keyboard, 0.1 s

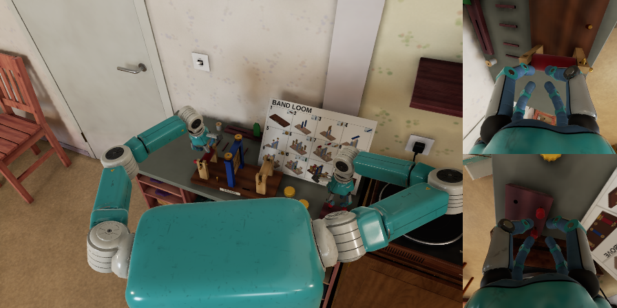R 302 1033 738, 0 100 1, 83 -1 56, 32, tips 0 -22 123, 22 0 123, 0 22 123, -23 0 123. L -182 969 985, 11 95 29, 41 22 -88, 27, tips 0 20 123, 20 0 123, 0 -20 123, -20 0 123. Base. Camera 1125, -6 72 69, 100 8 0

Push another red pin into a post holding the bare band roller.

R> d7 s3 e4
